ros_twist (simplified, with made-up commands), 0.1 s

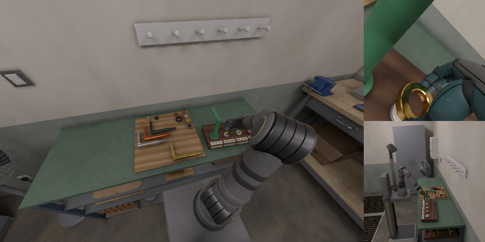R 400 -266 93, 0 0 -100, 96 -28 0, 49, tips 13 7 105, 18 69 105, 3 68 105. Base. Camera 16 137 688, 65 -18 -73, -26 -97 0

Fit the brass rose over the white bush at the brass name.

twist: {linear: {x: 0.001, y: -0.001, z: -0.008}, angular: {x: 0.00, y: 0.00, z: 0.00}}
gripper: {position: 0.034}
thumb: {thumb_x: 0.000, thumb_y: 0.000, thumb_z: 0.000}
index: {index_x: 0.000, index_y: 0.000, index_z: 0.000}
middle: {middle_x: 0.000, middle_y: 0.000, middle_z: 0.000}
cmd_vel: {linear: {x: 0.000, y: 0.000}, angular: {z: 0.00}}
